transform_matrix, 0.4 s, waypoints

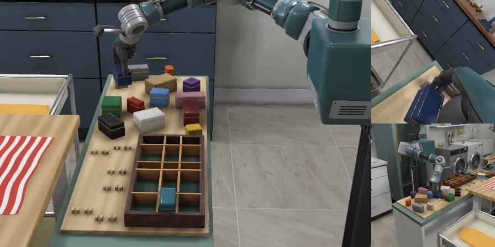R 641 -395 919, 0 0 -100, 37 -93 0, 62, tips 15 9 124, 23 86 125, 6 86 125, -10 41 58, -21 40 52. Base. Camera 411 1326 1647, 1 -88 -47, -100 -2 1
matrix: 0.928 0.371 -0.003 0.641 0.371 -0.928 0.000 -0.395 -0.002 -0.001 -1.000 0.919; gripper: 0.062; thumb: 0.015 0.009 0.124; index: 0.023 0.086 0.125; middle: 0.006 0.086 0.125; ring: -0.010 0.041 0.058; little: -0.021 0.040 0.052
base: 0.000 0.000 0.000

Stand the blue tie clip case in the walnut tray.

matrix: 0.682 0.731 -0.009 0.605 0.731 -0.682 0.004 -0.295 -0.004 -0.009 -1.000 0.942; gripper: 0.048; thumb: 0.015 0.024 0.123; index: 0.023 0.078 0.125; middle: 0.006 0.078 0.124; ring: -0.011 0.042 0.056
